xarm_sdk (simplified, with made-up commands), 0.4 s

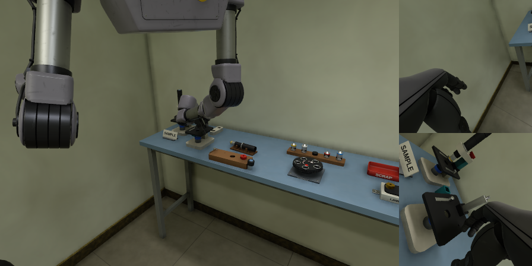R 331 -340 116, -14 -37 -92, 74 -66 15, 50, tips 15 14 124, 23 79 125, 5 79 125, -11 40 66, -27 38 59. L 331 301 256, 1 -1 -100, -99 14 -1, 96, tips 15 12 123, 26 -105 124, 5 -106 125, -16 -106 122, -40 -102 103. Base. Camera -614 328 561, 77 -52 -37, -57 -82 -4
right.set_servo_cartesian([331.1, -340.3, 115.8, 170.7, 21.4, 45.0])
right.set_gripper_position(443)
right.move_thumb(14.9, 14.3, 124.4)
right.move_index(23.4, 79.3, 125.3)
right.move_middle(5.0, 79.2, 125.3)
right.move_ring(-11.3, 40.2, 65.6)
right.move_little(-27.1, 38.0, 59.3)
left.set_servo_cartesian([330.8, 300.6, 255.7, -179.6, -0.7, -97.8])
left.set_gripper_position(850)
left.move_thumb(15.0, 12.0, 123.1)
left.move_index(25.9, -105.4, 124.4)
left.move_middle(5.0, -106.2, 125.3)
left.move_ring(-16.1, -106.3, 121.7)
left.move_little(-39.7, -102.0, 103.2)
base.move(0.0, 0.0, 0.0)

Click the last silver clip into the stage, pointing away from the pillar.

right.set_servo_cartesian([325.3, -344.5, 114.4, 170.2, 22.4, 41.8])
right.set_gripper_position(445)
right.move_thumb(15.0, 14.2, 124.4)
right.move_index(23.6, 79.5, 125.3)
right.move_middle(5.0, 79.8, 125.3)
right.move_ring(-11.6, 40.5, 65.0)
right.move_little(-27.4, 37.9, 59.4)
left.set_servo_cartesian([330.5, 300.6, 255.7, -179.6, -0.7, -97.8])
